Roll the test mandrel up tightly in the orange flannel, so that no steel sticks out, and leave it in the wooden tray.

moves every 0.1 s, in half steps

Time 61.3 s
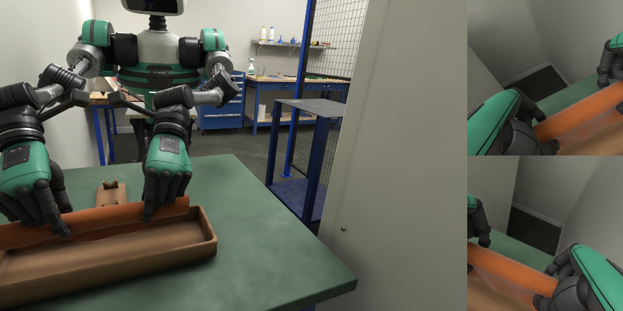C522 R436566329532595499535487407012t515530624i515567626m507545562r490543556l478542551e383529431 L466567340478595478465513593012t517472624i515435626m507455563r490457556l478459551e491529457

hold
hold
hold
hold
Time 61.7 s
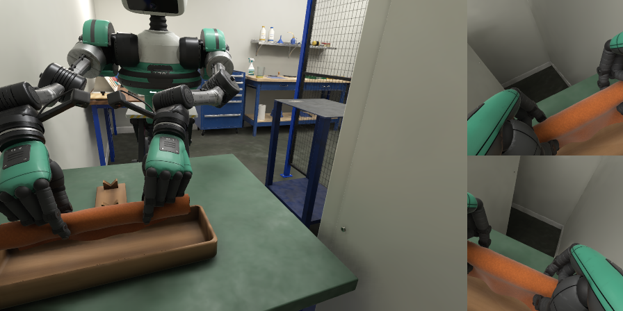C522 R437566329532595498535486407012t515530624i515567626m507545562r490543556l478542551e383529431 L467567341478595478465514593012t517472624i515435626m507455563r490457556l478459551e491529457

L496494502
L496492504
R500492504
R502492504
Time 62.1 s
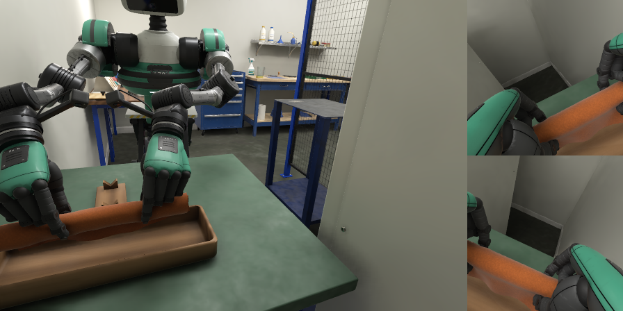C522 R436566329532595498535486407012t515530624i515567626m507545562r490543556l478542551e382529431 L466567341478595478465514593012t517472624i515435626m507455563r490457556l478459551e491529457

hold
hold
hold
L498494502
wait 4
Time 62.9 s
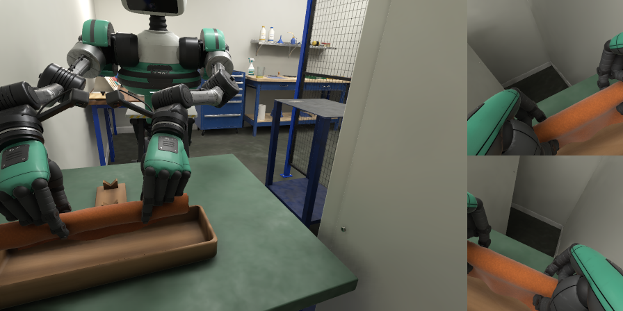C522 R436566329532595498535486407012t515530624i515567626m507545562r490543556l478542551e382529431 L466567341478595478465514593012t517472624i515435626m507455563r490457556l478459551e491529457

R502524504 L498524504e502502500
R502552504 L497552506e502506502
R501558510 L497558510e506512505
R499546514 L495544514e509516507
